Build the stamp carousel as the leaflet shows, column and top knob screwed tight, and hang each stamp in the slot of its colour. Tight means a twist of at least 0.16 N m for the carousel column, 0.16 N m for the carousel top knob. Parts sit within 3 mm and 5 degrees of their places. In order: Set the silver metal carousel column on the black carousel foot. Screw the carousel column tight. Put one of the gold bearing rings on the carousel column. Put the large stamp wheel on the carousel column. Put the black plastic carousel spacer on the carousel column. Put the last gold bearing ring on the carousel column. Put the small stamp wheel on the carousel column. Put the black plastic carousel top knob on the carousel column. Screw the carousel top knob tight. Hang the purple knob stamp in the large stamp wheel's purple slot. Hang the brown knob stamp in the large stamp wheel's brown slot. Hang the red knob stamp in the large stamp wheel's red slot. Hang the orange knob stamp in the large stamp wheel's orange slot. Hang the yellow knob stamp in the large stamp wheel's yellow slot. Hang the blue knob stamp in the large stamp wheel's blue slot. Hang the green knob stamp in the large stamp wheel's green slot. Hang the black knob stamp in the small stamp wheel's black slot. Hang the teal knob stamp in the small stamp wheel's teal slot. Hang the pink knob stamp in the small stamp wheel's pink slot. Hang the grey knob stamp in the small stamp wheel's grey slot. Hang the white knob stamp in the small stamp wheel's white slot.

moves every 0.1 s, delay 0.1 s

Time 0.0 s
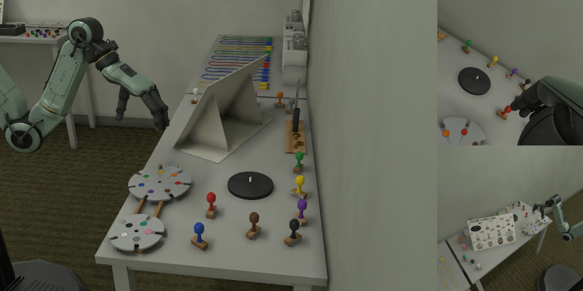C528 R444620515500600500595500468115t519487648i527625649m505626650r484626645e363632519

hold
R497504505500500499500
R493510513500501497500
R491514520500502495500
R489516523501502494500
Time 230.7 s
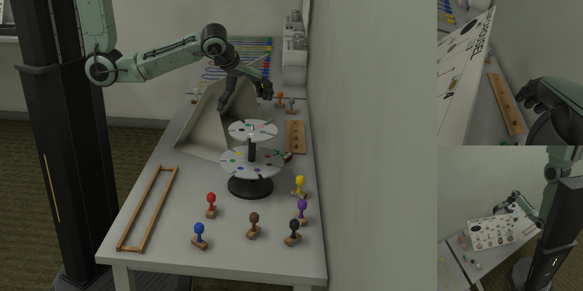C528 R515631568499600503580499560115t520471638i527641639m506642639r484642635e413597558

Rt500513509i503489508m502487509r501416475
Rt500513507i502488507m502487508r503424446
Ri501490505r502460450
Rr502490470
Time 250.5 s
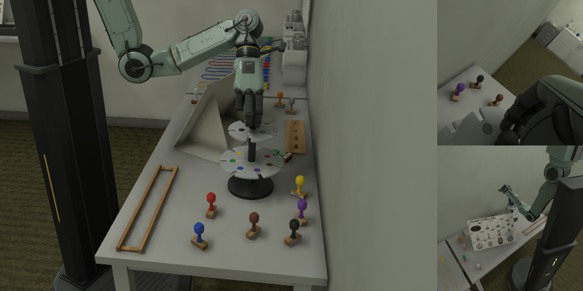C528 R521623522500600499493499400023t519535649i531578650m508578650r487551568e438594557

Rt499500500i500500501m499500500
Ri500501500m500501500
Rt500499500
Rt500499500i500501500m501501500
R500500500t500498500i500501500m500502500
Rt500496500i500504500m500504500
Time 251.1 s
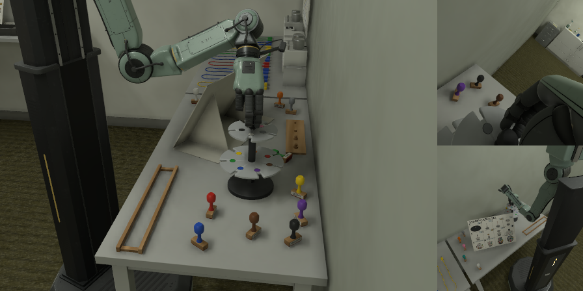C528 R521623522500600500493500400027t519533649i531580650m508580650r487551568e438594557

hold
Rm500501500r500499502
Rr500498506
R500500500500489500500r500499506
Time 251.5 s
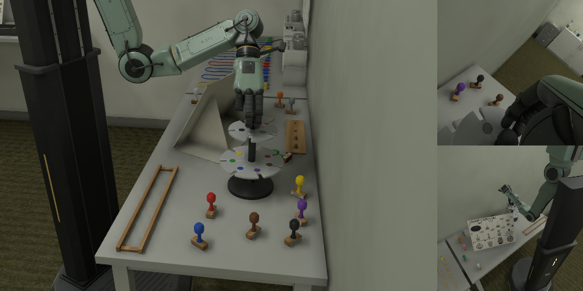C528 R521623522500600500493500400034t519530649i531584650m508584650r487551569e438594557

R500500500500471500500i500499500r500499507
R499500500500460500500r500499506
R498499500500460500500r500499505
R498499500500462499500
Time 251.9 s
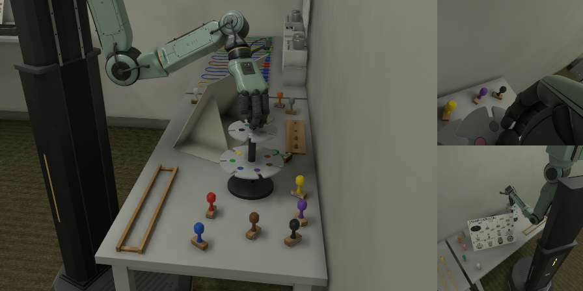C528 R521623522499600500537500407034t519530649i531583650m508583650r487549578e428596557

R499500500501464499500
R500500499501466499500
R500500499500467499500
R499500499500467499500
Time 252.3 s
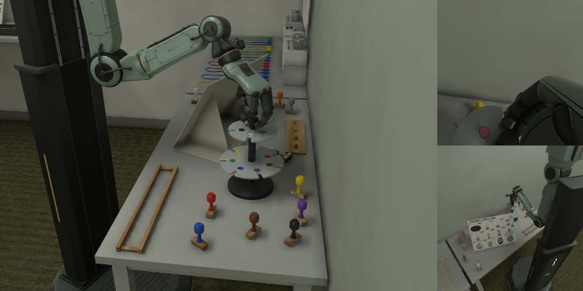C528 R521623522499600500579501439034t519530649i531583650m508583650r487549579e417597557

R499500499500468499500
R499500499500469499500
R500500500501468500500
R500500500501467500500
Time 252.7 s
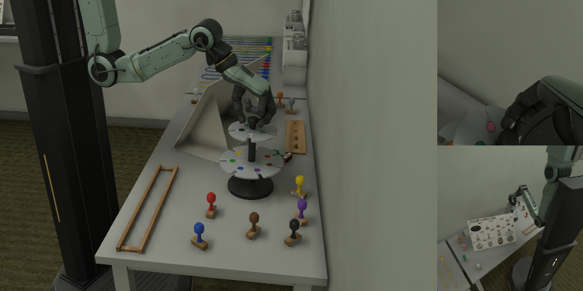C528 R520623522500600499599500484034t519530649i531583650m508583650r487549579e416597556

R501499498500466500500
R500500498500464500500
R500500499501462501500
R500500499501459501500
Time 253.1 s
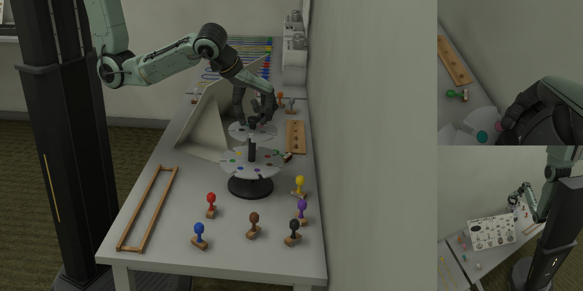C528 R520624522500600499593500537034t519530649i531583650m508583650r487549579e424597551

R501499499501456501500
R501499499501456501500
R501499499501471501500
R500499499500489501500
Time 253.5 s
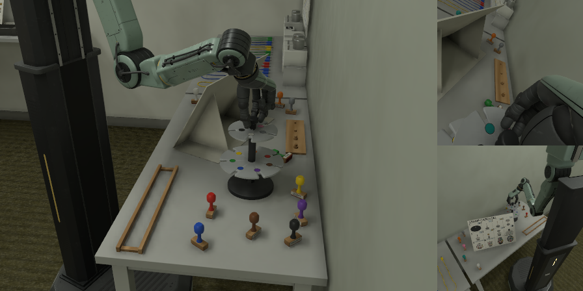C528 R520623522501600499558500581034t519530649i531583650m508583650r487549579e439592540

R499499500500498501500
hold
Rt500501500i500497500m500498500
Rt500505500i500494500m500495500
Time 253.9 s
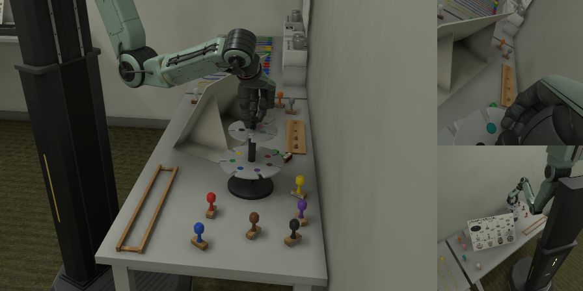C528 R520623522500600500549500587034t519530649i531583650m508583650r487549579e442591538

R500501500i500494500m500495500
R500500501501500500500t500505500i500494500m500495500
R499500500t500501500i500499500m501500500
Rt501504499i499497499m500498499
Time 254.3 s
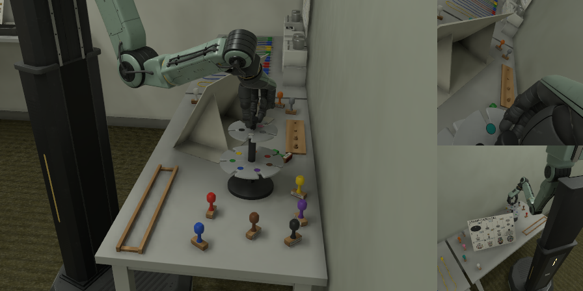C528 R521623522500600501549500587025t519533649i531577651m508578650r487549579e442591538

R499500500500502500500t501509498i499496498m500496498r500500497
R499501501500518501500t501511497i499493498m500494498
R499501501499537501500r500500496
R499500501499544500500t502511497i499493498m500494498r500500497
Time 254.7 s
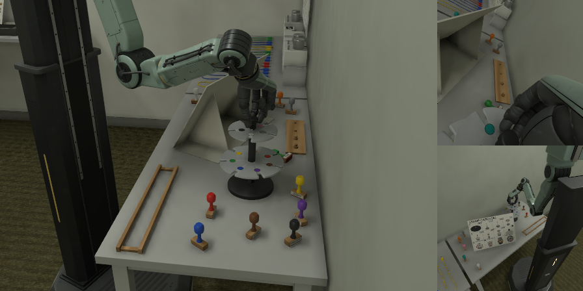C528 R520623522499600501559500581024t519535648i531577650m508579650r487549577e439592540

R499500501500544499500r500500497
R499500501500541499500r500500497
R499500501499538500500r500501497
R499500501499536500500
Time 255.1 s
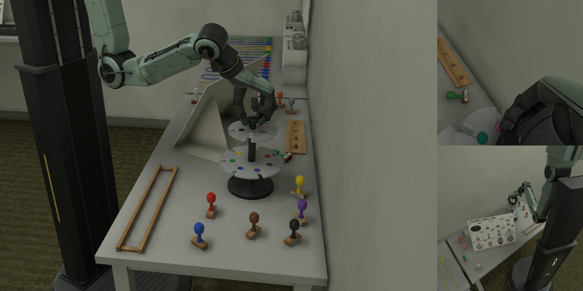C528 R520623522499600501598500521023t518535648i531577650m508579650r487549573e425596550

R499500501499534500500t503510498r500501497
R499500501499533500500
R499500501499532500500r500501497
R499500501499532500500
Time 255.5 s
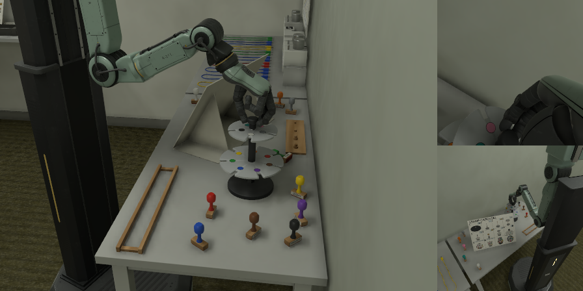C528 R520623522500600501595501470023t519535648i531577650m508579650r487550569e417597556

R500500501500532500500
R500500501500532500500
R500500501499533501500
R500500501499535501500
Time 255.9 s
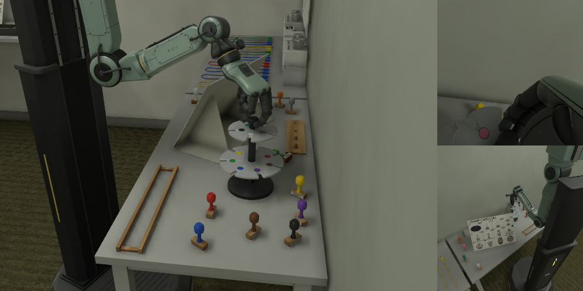C528 R521623522500600501570500429023t520535648i531577650m508579650r487551568e417597557

R500500501500537501500
R500500501500539501500
R500500501500541501500
R500500501500537501500
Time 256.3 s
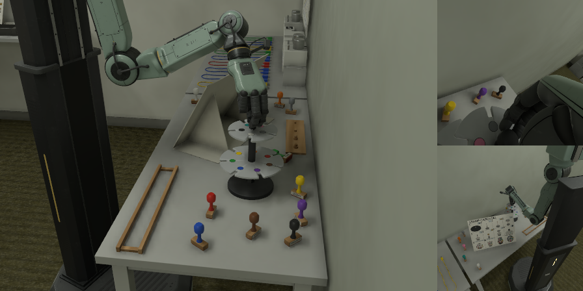C528 R521623522501600500520500402023t520535648i531577650m508579650r487551568e428596557

R500500501500521501500
R500500501500507501500
R499500501500501501500
hold
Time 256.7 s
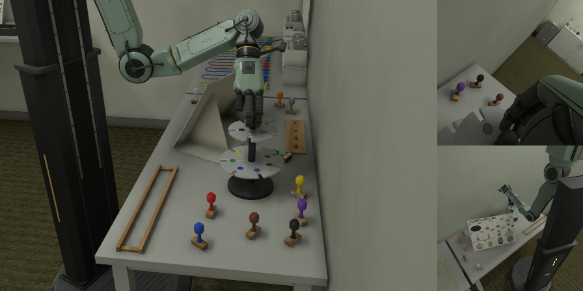C528 R521623522500600500492500400023t520535648i531577650m508578650r487551568e438594557

Rt500507498i499495499m500496499r500501500
Rt500502500i500499500m500499500r500501500
Rt500499500i500501500m500501500r500499500
Rr500499500
Rt500499500i500501500m500501500
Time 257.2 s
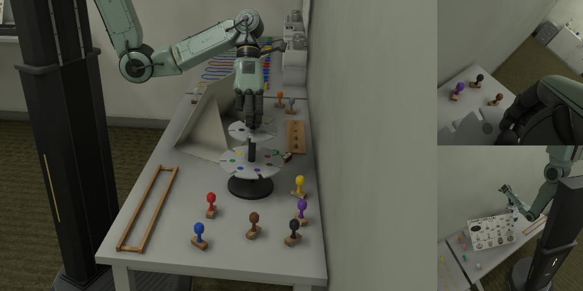C528 R521623522500600500492500400025t521534649i532579650m508579650r487551568e438594557

Rt500499500m500501500
R500500500t500496500i500503500m500504500
Ri499504500
Ri499503499
Rm500500499r500499503
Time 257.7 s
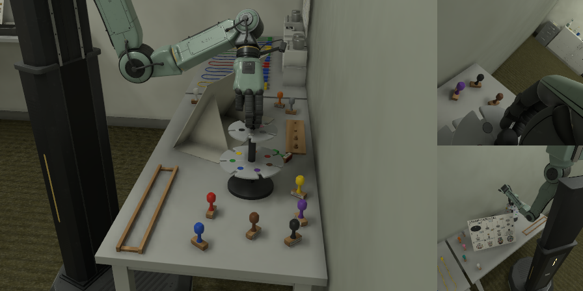C528 R521623522500600500493500400032t520531649i532582650m508583650r487550568e438594557

R500500500500494500500t499499500m500499500r500499506
R500500500500478500500r500498507
R499500500501463500500r500499507
R498500500501459499500r500500506
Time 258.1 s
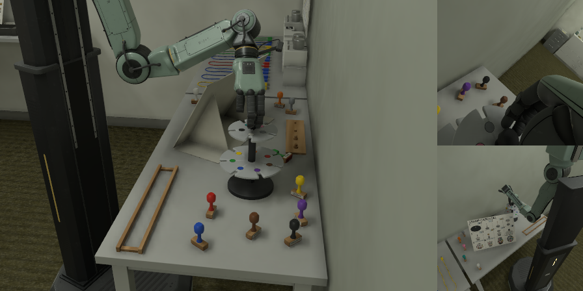C528 R521624523499600500508500400034t520530649i531583649m508583650r487549573e434595557

R498499499500461499500r500500504
R499499499500463499500
R500500500500465499500
R500500500500467499500
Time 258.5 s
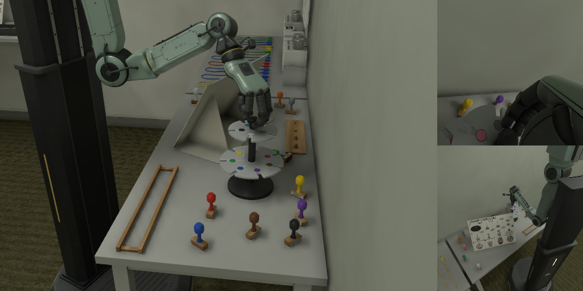C528 R520623522498600501563501422034t520529649i531584649m508583650r487548579e420597556

R499500499500468499500
R499499499501468498500
R499500499501469499500
R500500499500469500500
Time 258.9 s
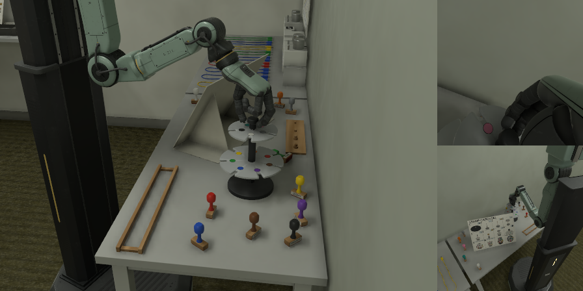C528 R520623522499600500592501462034t520529649i531584649m508583650r487548579e416597557

R501500499501467500500
R500500499501466499500
R499500499501466500500
R500500499501463500500
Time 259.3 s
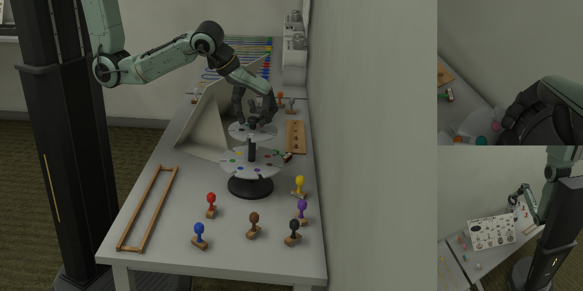C528 R520624522500600500599500511034t520529649i531584649m508583650r487548579e421597553

R501500499501460500500
R501500498500457500500
R501499498500454501500
R500499499501463501500
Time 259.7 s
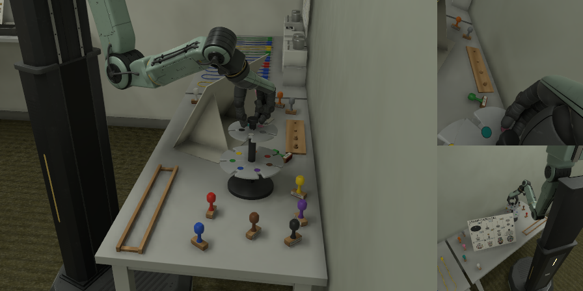C528 R520624522501600500575500566035t520529649i531584649m508583650r487548579e433594544

R500499500501483501500
hold
R499499501500500501500
hold
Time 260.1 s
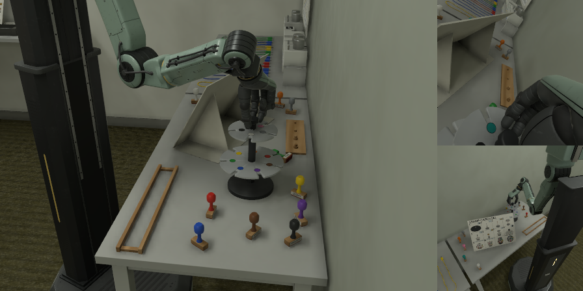C528 R520623522500600501550500587035t520529649i531584649m508583650r487548579e442591538

Rt500503500i500498501m500496500
R501501499t500507500i500495501m500494500
Rt500505500i500491500m500494500
Rt500504500i500494500m500499500
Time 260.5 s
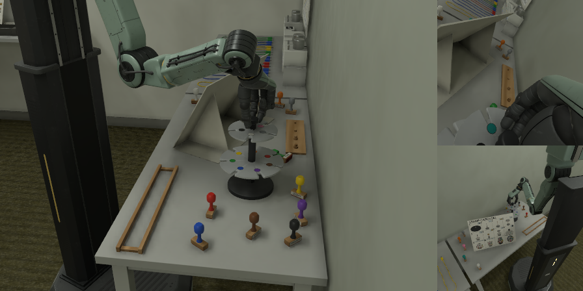C528 R520623522500600501550500587029t520532649i531582650m508580650r487548579e442591538

Rt500501500i500498500m500498499
Rt500505498i499498499m499496498r500500499
R500500499499511500500t501510497i499496498m499494497r500500497
R499500500499530500500t501512497i499494498m500493498r500500496
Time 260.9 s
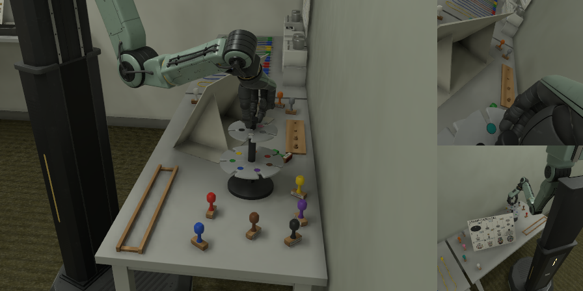C528 R520623522500600500550500587025t520534649i531578650m508579650r487548579e442591538

R499500501500542500500
R499500501500544499500r500500497
R499500501499542499500r500500497
R500500501499539500500r500500497
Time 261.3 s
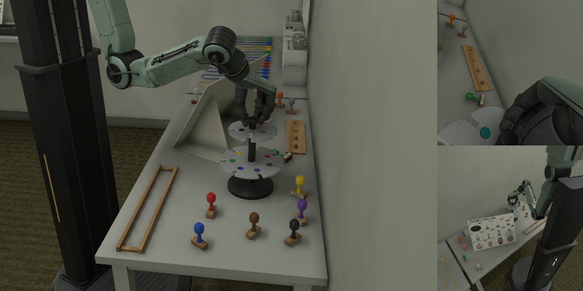C528 R520624522499600501588500548023t519535648i531577650m509579650r487548575e429596547

R500500501499536500500r500501497
R499500501499534500500r500501497
R499500501499533500500
R500500501499532500500r500501497
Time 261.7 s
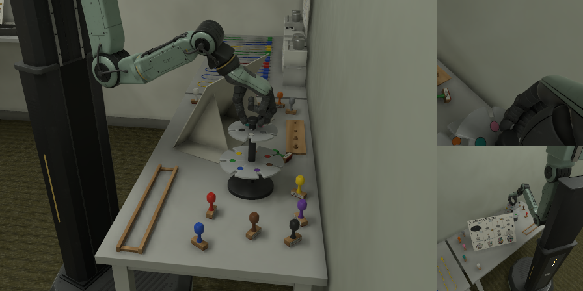C528 R520623522499600500600501493023t519535648i531577650m509579650r487549571e419597555

R500500500500531500500
R500500500500531500500
R500501501499532500500r500502499
R500501501499533500500
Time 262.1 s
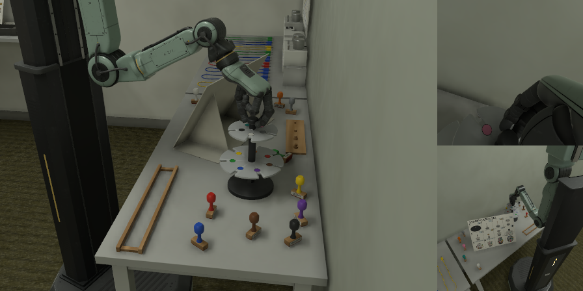C528 R521623522500600501585501447023t520535648i531577650m509579650r487550568e416597557

R500500501500534501500
R500500500500535501500
R500501500500537501500
R500501501500540501500
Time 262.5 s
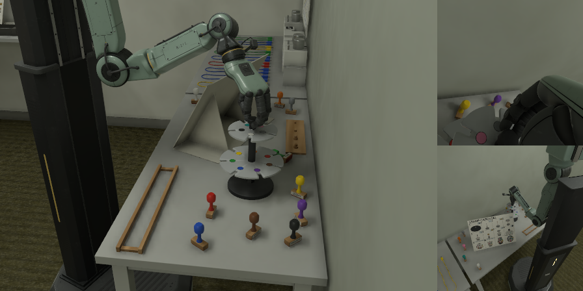C528 R521624522500600500547500412023t520535648i531577650m509578650r487552567e423597557

R500500501500541501500
R500500500500528501500
R500500500500511501500
hold
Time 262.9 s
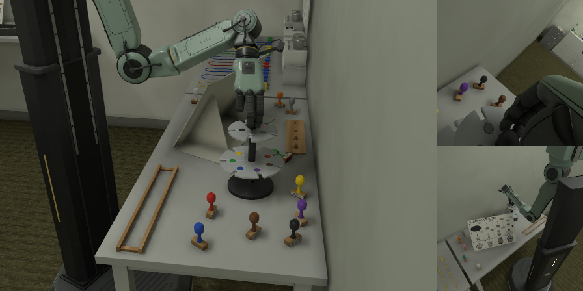C528 R521624522500600500495500400023t520535648i531577650m509578650r487552567e437595557

hold
Rt501508498i499495499m499494498
Rt500504499i500498499m500498499
Rt499500500i500501500m500501500
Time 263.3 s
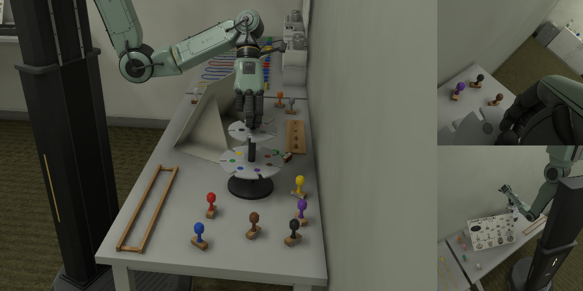C528 R521624522499600500493500400023t520535648i531577650m509578650r487552567e438594557

Rt500499500
Ri500501500m500501500
Rt500499500m500501500
Rt500498500i500502500m500502500
Rt500495500i500504500m500504500
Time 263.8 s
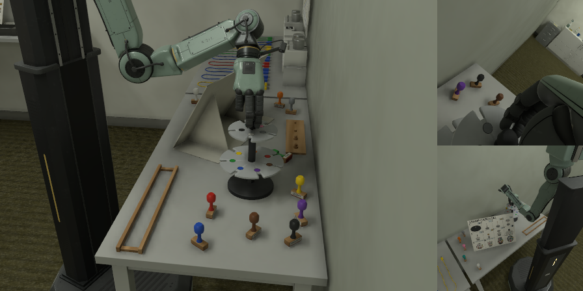C528 R521624522499600500493500400027t520533649i532579650m509581650r487552567e438594557

Rt500496500i499504500
Rt500498500m500502500r500498503
R500500500500499500500r500497507
R500500500500485500500m500499500r500497508
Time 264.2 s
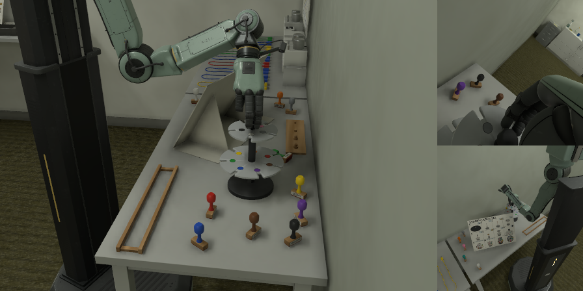C528 R521624522499600500493500400035t520529649i531584650m509584650r487551569e438594557

R500500500500467500500i500499500r500499507
R498500500500460499500r500500505
R498499500501461499500r500500504
R499499500501462499500m500500499
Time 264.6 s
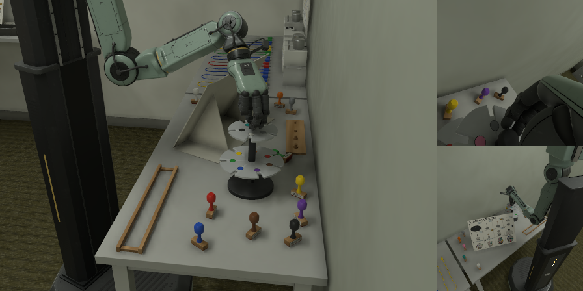C528 R520624522499600500539501408034t520529649i531583650m509583650r487549578e427596557

R500500499500464499500
R500500499500466499500
R499500500500467499500
R499499499500468499500
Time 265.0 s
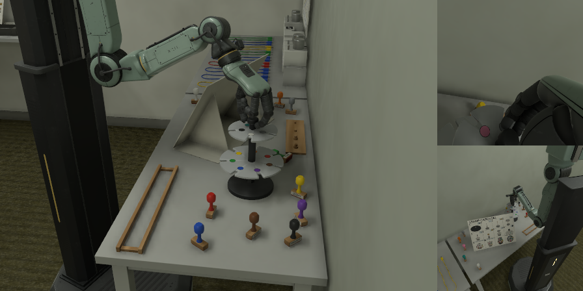C528 R521624522499600500581501441034t520529649i531583650m509583649r487549580e417597557

R499499499501468499500
R500500499501468499500
R501501499500468499500
R500500499500467500500
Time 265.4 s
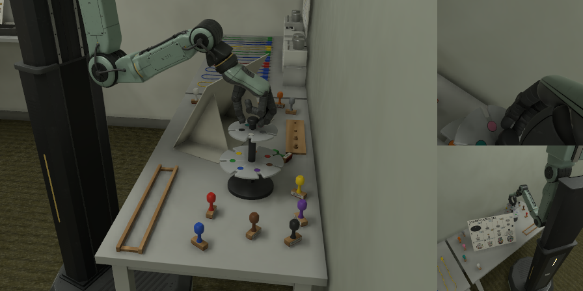C528 R520624522500600500599500487034t520529649i531583650m509583649r487549580e417597556

R500499499501466500500
R500499499501464500500
R500500499501461501500
R501500499501458501500
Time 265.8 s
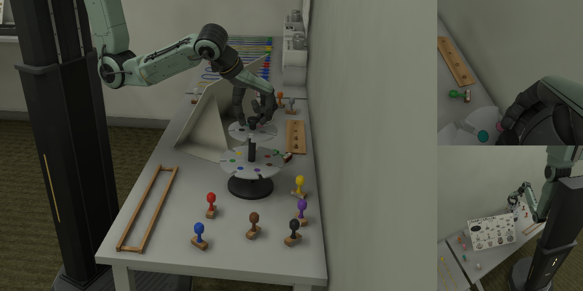C528 R520624522500600499592500540034t520529649i531583650m509583649r487549580e425596550

R501500498501455501500
R501500498501458501500
R500499499501475501500
hold
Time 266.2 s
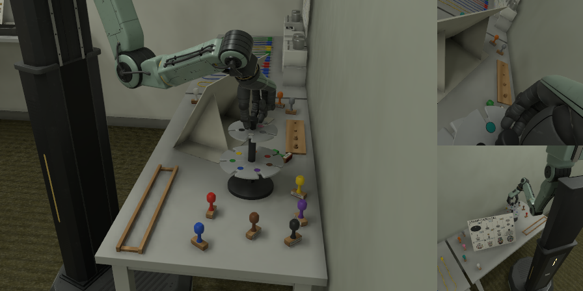C528 R521624521500600500552500586034t520529649i531583650m509583649r487549580e440592539

R499499501500499500500
R499499501500500500500
R500500500t500502500i500498500m500499500
Rt500505500i500495500m500495500
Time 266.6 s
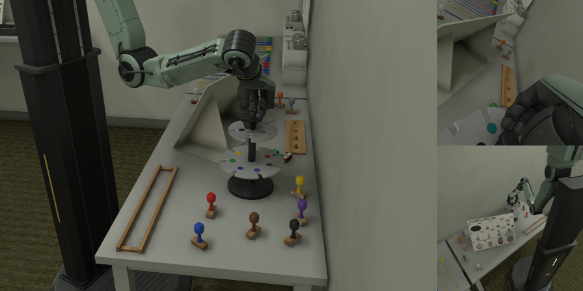C528 R520623522500600500549500587034t520530649i531583650m509583649r487549580e442591538

R501500500t500508500i500495500m500492500
Rt500504500i500495500m500496500
Rt500499500i500499500m499500500
Rt500504499i500497499m499499499r500500499
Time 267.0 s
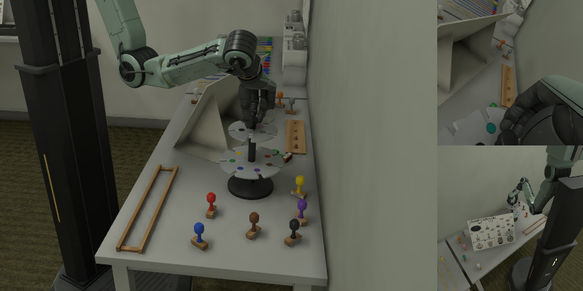C528 R521623522500600500549500587026t520534649i531578650m509579650r487549580e442591538

R500500500500505500500t501509497i499496498m500496498r500500496
R500500500500522500500t501510498
R499500501500539500500t501507498i499497499m500497499r500500496
R499500501499544500500t500507498i499496499m500496499r500500497
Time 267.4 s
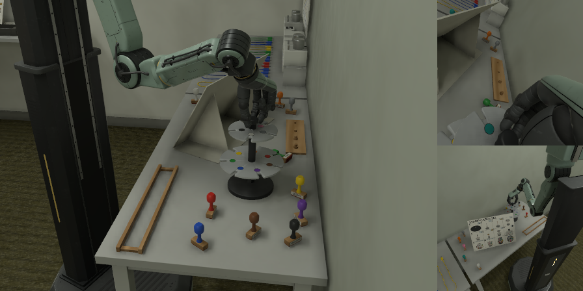C528 R521624522499600500568500573024t520535648i531578649m508579649r487549576e438593540

R499500502499543500500t501508498i499495499r500500497
R500500501499540499500t501509498i499494499m500495499r500500497
R500500501499537499500t502510498r500501497
R500500501500535499500r500501497
